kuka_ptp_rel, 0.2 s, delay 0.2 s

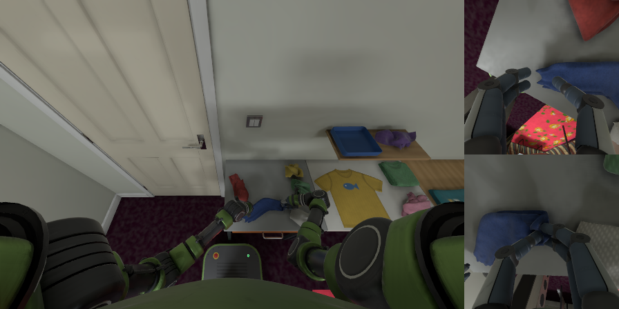R joints 39 2 70 48 -98 60, 394 -327 828, 6 24 -97, -22 -94 -25, 0, tips 0 -5 145, 12 7 146, -12 7 147. L joints -47 -8 89 12 -42 162, 334 -68 853, 0 1 -100, 51 -86 0, 34, tips 0 26 146, 12 -25 147, -12 -25 147. Torso joints 802. Base. Head 0 55. Camera 104 -1 1798, 57 0 -82, 0 -100 0

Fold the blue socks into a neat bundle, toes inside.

R: PTP_REL {A1 0.29, A2 0.10, A3 -0.25, A4 0.34, A5 -0.42, A6 -0.27}
L: PTP_REL {A1 -0.68, A2 0.93, A3 -1.47, A4 -1.14, A5 0.41, A6 1.59}
L: GRIP(33.8)
